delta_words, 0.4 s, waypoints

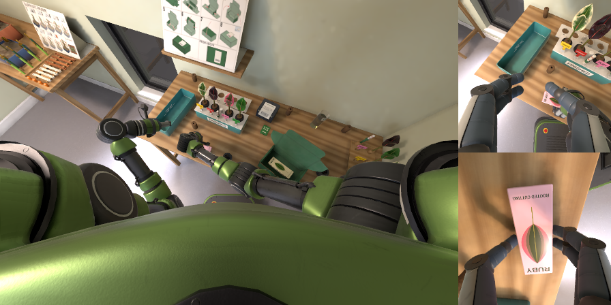R -185 883 372, 0 100 0, -25 0 -97, 50, tips 0 -33 145, 12 34 147, -12 34 147. L -319 619 391, 0 77 64, 100 0 0, 34, tips 0 26 145, 12 -25 147, -12 -25 146. Base. Head 0 69. Camera 910, 0 93 36, 100 0 0

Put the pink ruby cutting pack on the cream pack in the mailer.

R right 17 up 54 near 6 ccw 1 close 15t500508499i500492499m500493499 L right 0t500500500i500500500m500500500 B500500500
